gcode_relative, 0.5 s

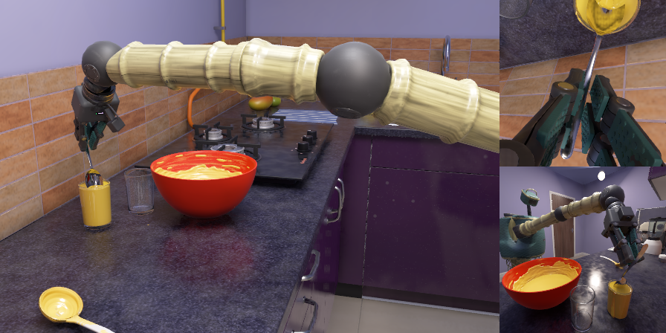R 819 -959 202, 6 -66 -75, 100 9 0, 10. Camera 1080 227 473, -48 -83 -28, -87 50 0

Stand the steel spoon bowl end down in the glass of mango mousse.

G91 G1 X0.3 Y2.2 Z-48.3 A0.0 B0.0 C0.0 S0.0
